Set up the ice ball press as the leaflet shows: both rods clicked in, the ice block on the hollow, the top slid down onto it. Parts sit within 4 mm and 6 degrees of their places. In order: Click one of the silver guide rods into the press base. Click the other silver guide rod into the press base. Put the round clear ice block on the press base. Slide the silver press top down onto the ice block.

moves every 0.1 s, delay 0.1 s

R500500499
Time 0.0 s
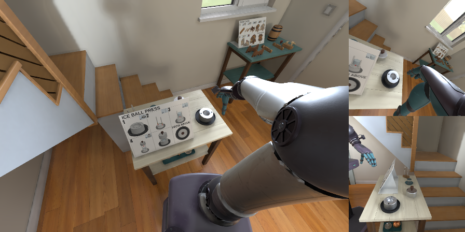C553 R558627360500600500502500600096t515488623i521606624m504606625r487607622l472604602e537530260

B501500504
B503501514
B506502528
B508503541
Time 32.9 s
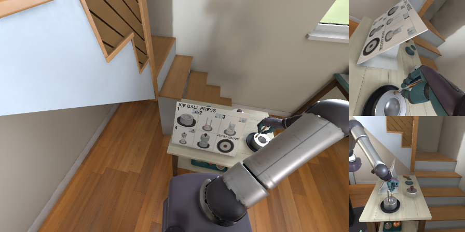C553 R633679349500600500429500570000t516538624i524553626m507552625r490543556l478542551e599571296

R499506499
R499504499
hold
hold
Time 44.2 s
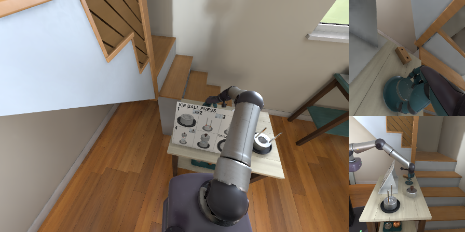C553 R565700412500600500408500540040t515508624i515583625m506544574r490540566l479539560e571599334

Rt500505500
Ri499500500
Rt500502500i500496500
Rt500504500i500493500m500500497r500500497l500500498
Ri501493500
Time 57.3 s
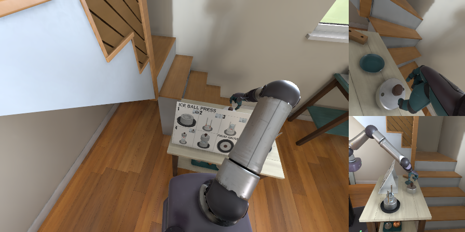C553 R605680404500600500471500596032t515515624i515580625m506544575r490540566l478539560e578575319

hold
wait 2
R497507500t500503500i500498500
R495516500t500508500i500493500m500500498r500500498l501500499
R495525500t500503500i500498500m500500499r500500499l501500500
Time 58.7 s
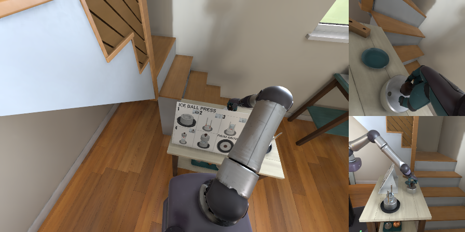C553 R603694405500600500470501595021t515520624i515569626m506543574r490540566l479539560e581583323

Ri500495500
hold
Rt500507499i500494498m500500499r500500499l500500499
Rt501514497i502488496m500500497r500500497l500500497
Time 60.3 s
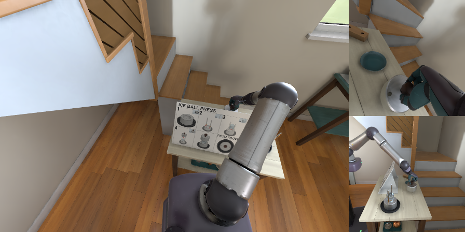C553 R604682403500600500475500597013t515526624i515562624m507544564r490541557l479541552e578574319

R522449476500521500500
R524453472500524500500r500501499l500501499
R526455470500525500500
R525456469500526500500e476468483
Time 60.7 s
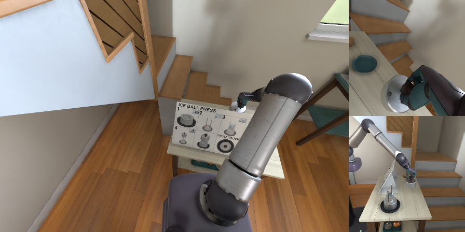C553 R611670396500600500495500600013t515526624i515562624m507545562r490542556l478542551e575565314

R525458467500526500500e473471485
R525460466500526499500
R526461465500526499500
R525463464500526500500
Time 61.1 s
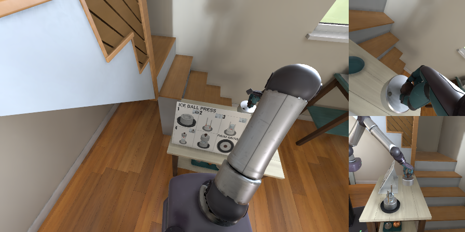C553 R619657386500600500524500597013t515526624i515562624m507545562r490542556l478542551e567554308

R525465462500526500500
R525467461500526500500
R524469460500526499500
R524471458500526499500
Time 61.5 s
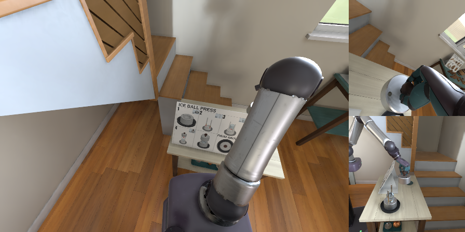C553 R628647373500600500554500584013t515526624i515562624m507545562r490542556l478542551e557547303

R523474456500526500500
R523476455500526500500
R522480454500525500500
R520483454499524500500e480500505
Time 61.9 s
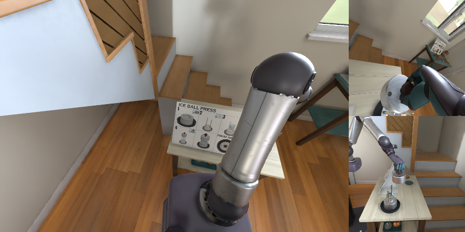C553 R635641361500600501573500568013t515526624i515562624m507545562r490542556l478542551e552545302

R517487458499521500500e483501507
R514492463499518499500e487503508
R511502472500513499500e495504508
R508512478500510499500e501506508
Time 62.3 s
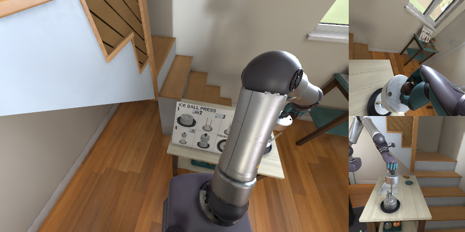C553 R641638349500600500587500550013t515526624i515562624m507545562r490542556l478542551e546544303

R504517487500506500500
R502516492
R500510496
hold
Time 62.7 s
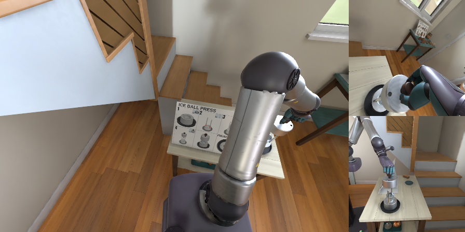C553 R642644345500600500590500544013t515526624i515562624m507545562r490542556l478542551e547546305

hold
hold
hold
hold
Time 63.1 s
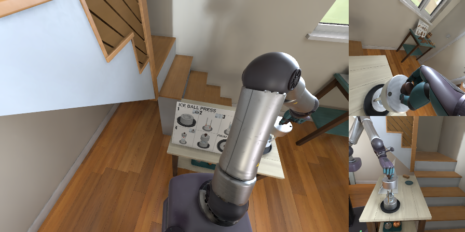C553 R642645344500600500590500543013t515526624i515562624m507545562r490542556l478542551e548546305

hold
R499497499
R499500499499500501500
R499502500498499502500
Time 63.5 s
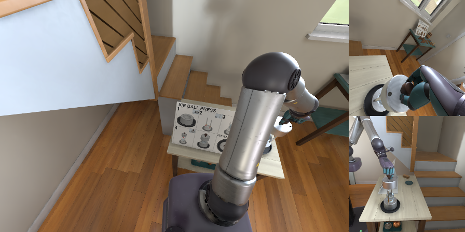C553 R642645344500600500590500544013t515526624i515562624m507545562r490542556l478542551e548546306

R499503500498499502500
R499503500499499502500
R499503499
R499504499
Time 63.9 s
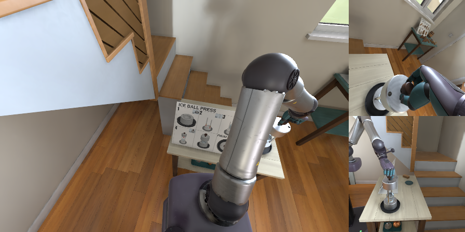C553 R642648345498600498590503544013t515526624i515562624m507545562r490542556l478542551e549547307

R499504498
R499504498
hold
R499499499
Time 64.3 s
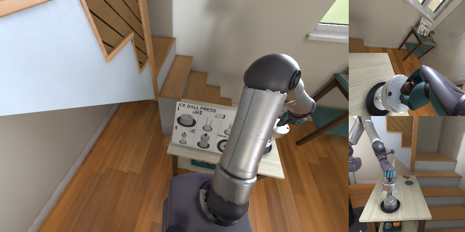C553 R642650345498600498590503544013t515526624i515562624m507545562r490542556l478542551e550548307

hold
hold
hold
R500503499
R499511499
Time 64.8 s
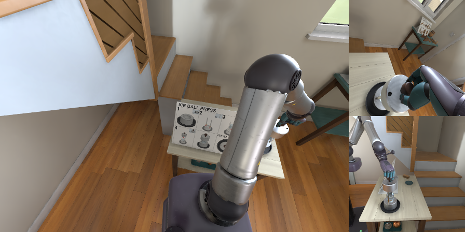C553 R642651345498600498590503544013t515526624i515562624m507545562r490542556l478542551e551548307

R499518499
R499522499
R499523499
R499523498
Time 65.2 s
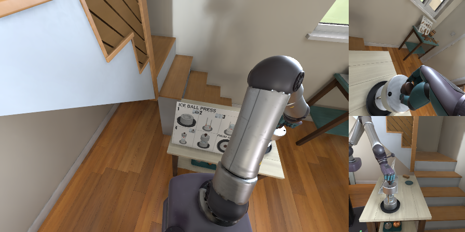C553 R642659345497600498590503544013t515526624i515562624m507545562r490542556l478542551e555550308

R499519498
R499515498
R499510499
R499506499
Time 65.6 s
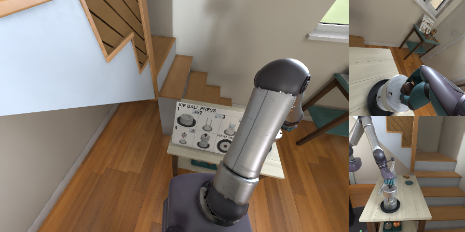C553 R642665345497600498590503544013t515526624i515562624m507545562r490542556l478542551e560552309

R499502499
hold
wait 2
R499501499t501511497i502490497r500501500
Rt500504499i500496499r500501500
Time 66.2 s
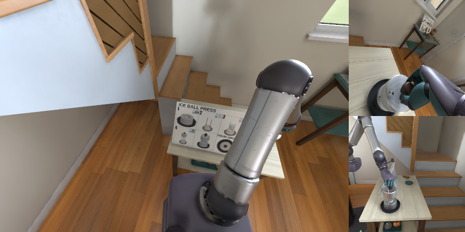C553 R642666345498600498590503544013t515526624i515562624m507545562r490542556l478542551e561552309

Rt500499500i500501500r500499500
Rt500497500i500503500r500499500
Rt500495500i500505500
Rt500492500i500512500m500499505r500499504l500498503
Rt500496501i500510501m500499506l500499503
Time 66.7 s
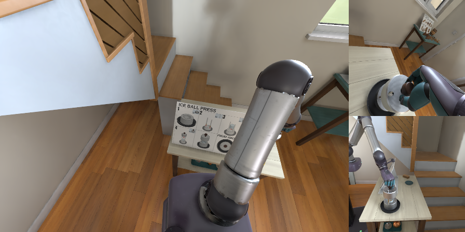C553 R642667345498600498590503544018t515522624i516565624m507545562r490542556l478542551e561552309

Rm500500507r500499507l501498505
R499498499t500499500i500503500m500500506l500500503
R499490499m500500506r500500504l500500503
R499479499t500495500i500505500m500499504l500500502
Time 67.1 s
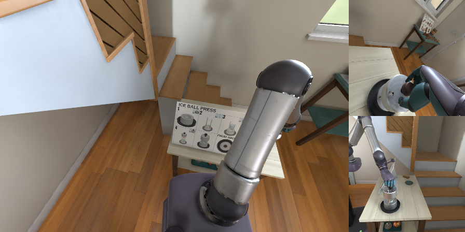C553 R642666345498600498590503544027t515518624i515576625m507544571r490540564l478540556e561552309

R499464498t500487500i500513500m500500503r500500502
R496453496m500500501l500500501
R488451489
R477456480l501500501
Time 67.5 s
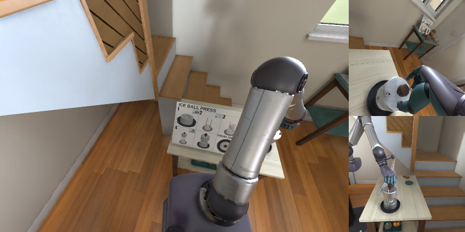C553 R642658345498600498589503545043t515507624i515587625m507543575r490540566l478540558e555549308

R466466471l501499501
R458476464e460475466
R455483462e461477463
R457487463e464481463
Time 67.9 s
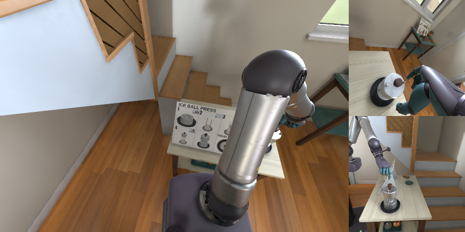C553 R631645336498600499590502544047t515504624i515589625m507543575r490540566l479539559e540540296

R465491470e472485467
R474494477e480490474
R485497486e488495485
Re494498493
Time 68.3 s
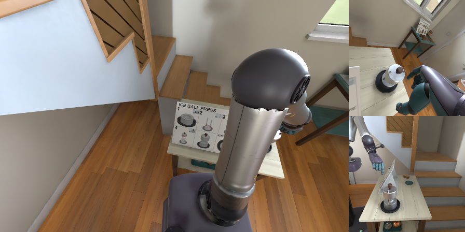C553 R620642327498600499590502544047t515504624i515589625m507543575r490540566l479539559e533535287

hold
hold
hold
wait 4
R501500499
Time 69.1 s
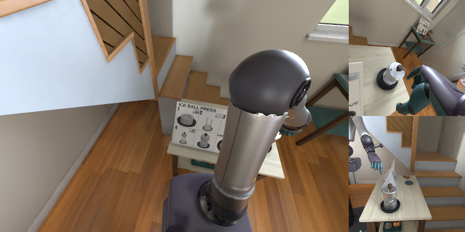C553 R619642326498600498590503544047t515504624i515589625m507543575r490540566l479539559e532535286

hold
hold
hold
hold
hold
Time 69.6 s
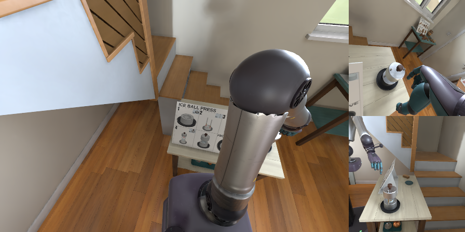C553 R619642326498600498589503545047t515504624i515589625m507543575r490540566l479539559e532535286

hold
hold
hold
hold
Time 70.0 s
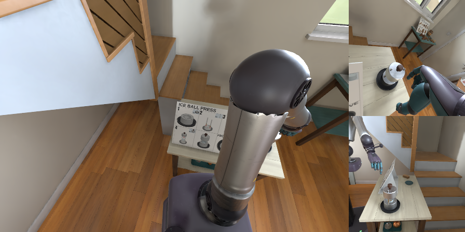C553 R620642326498600498590503544047t515504624i515589625m507543575r490540566l479539559e532535286

hold
hold
hold
hold
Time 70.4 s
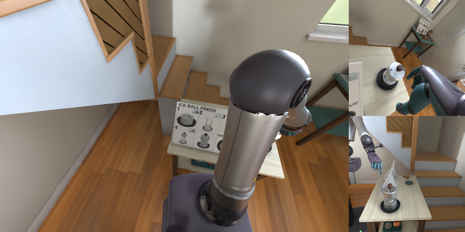C553 R620642326498600498590503544047t515504624i515589625m507543575r490540566l479539559e532535286

done
